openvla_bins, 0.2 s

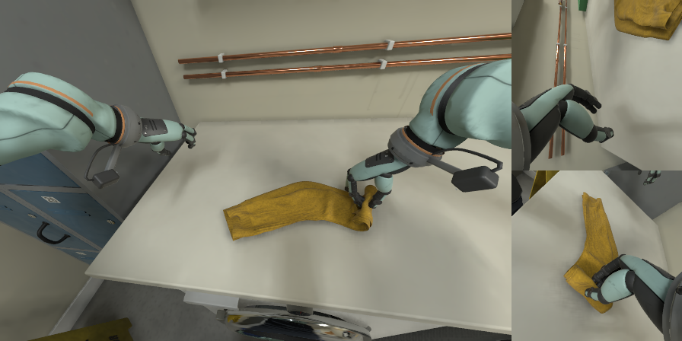R 218 61 334, 31 80 52, -79 -9 60, 5, tips 14 31 105, 17 48 106, 3 48 105. L -180 -52 397, -15 25 96, -87 43 -25, 39, tips 12 -13 105, 18 -65 105, 3 -65 106. Base. Head 15 24. Camera 329, -8 -73 -67

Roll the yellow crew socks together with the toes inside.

126 127 129 116 142 113 0 127 126 129 128 129 128 128 129 128 128 128 128 128 128 128 124 128 128 128 128 128 128 128 128 128 128 128 128 128 128
